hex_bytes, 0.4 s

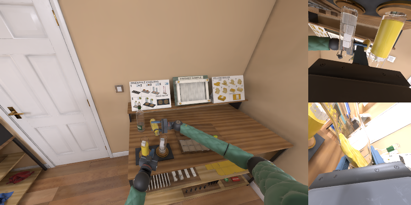R -12 614 637, -99 9 7, -6 -94 34, 57. L -11 677 451, 27 14 95, -96 -1 28, 0. Base. Camera 802, 0 51 86, 100 0 0

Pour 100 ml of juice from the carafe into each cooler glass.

72A80058E76C66C808AB8800800800800800800FF4800800800
